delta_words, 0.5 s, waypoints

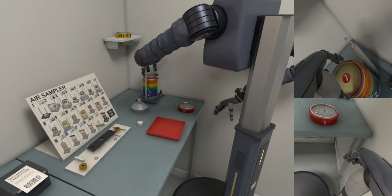R 477 585 1066, -25 93 -28, -59 8 80, 96, tips 15 -12 123, 21 106 124, 4 106 125, -13 107 122, -28 104 102. L 23 395 1315, 0 100 0, 77 0 -64, 96, tips 15 12 123, 24 -105 124, 6 -106 125, -10 -41 60, -22 -40 54. Camera 572, 0 40 92, 100 1 0

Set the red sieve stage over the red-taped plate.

Rt500500500i500500500m500500500r500500500 L right 4 up 47 near 4 tipaway 0t500501500i500499500m500499500r500500504l500501504
